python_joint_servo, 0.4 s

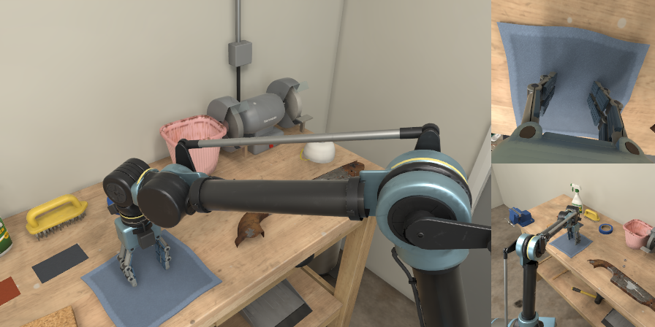R joints -72 22 106 -1 90 29, 474 679 901, 0 0 -100, 69 -72 0, 70. Camera -113 387 1609, 83 8 -55, 10 -99 1
arm.servo_j([-1.265, 0.389, 1.851, -0.009, 1.571, 0.500])
arm.gripper.move(0.070)

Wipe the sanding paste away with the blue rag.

arm.servo_j([-1.265, 0.389, 1.855, -0.008, 1.571, 0.491])
arm.gripper.move(0.060)
